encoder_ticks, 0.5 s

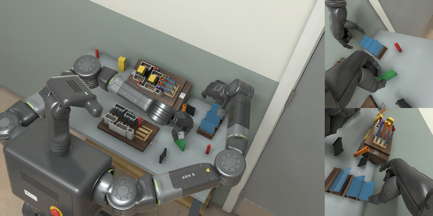R joints 107 47 -91 67 120 -65 -71, 644 -267 111, 30 -4 -95, 15 99 1, 53, tips 15 0 125, 15 93 125, 6 43 74, -10 40 66, -22 39 60. L joints 109 -12 -92 84 64 -76 76, 450 -225 78, -1 1 -100, -91 42 1, 18, tips 15 -23 124, 15 -70 126, 7 -43 74, -10 -40 66, -22 -39 59. Torso joints 185. Base. Camera -345 -509 1277, 57 27 -78, 50 -86 7
3267,2583,1009,2815,3416,1312,1235,53,15,0,125,15,93,125,6,43,74,-10,40,66,-22,39,60,3286,1917,999,3006,2779,1185,2911,18,15,-23,124,15,-70,126,7,-43,74,-10,-40,66,-22,-39,59,185,0,0,2048

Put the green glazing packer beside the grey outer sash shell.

3228,2533,1047,2660,3457,1225,1035,53,15,1,124,16,92,125,6,44,74,-10,40,66,-22,39,60,3286,1917,999,3008,2776,1185,2913,18,15,-23,124,15,-70,125,6,-43,74,-10,-40,66,-21,-39,59,185,0,0,2048
